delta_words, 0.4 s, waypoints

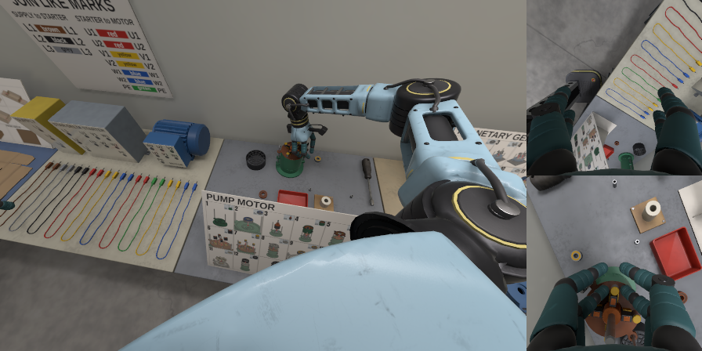R 165 545 456, 30 94 -17, -53 1 -85, 14, tips 18 -16 131, 19 15 131, -19 16 131, -19 -15 131. L -495 330 75, 0 100 0, -44 0 90, 112, tips 19 66 131, 19 -66 131, -19 -66 131, -19 66 131. Base. Head -26 57. Camera 684, 0 84 54, 100 0 0

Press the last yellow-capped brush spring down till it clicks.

R up 6 open 4t500498500i500502500m500501500r500498500 L right 0 B500500500 E501500
